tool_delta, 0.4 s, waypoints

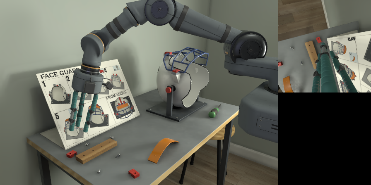R -215 376 755, -24 97 -9, -95 -21 22, 40. Camera 472, 0 31 95, 100 0 0

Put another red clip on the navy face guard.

R546517541513510486500
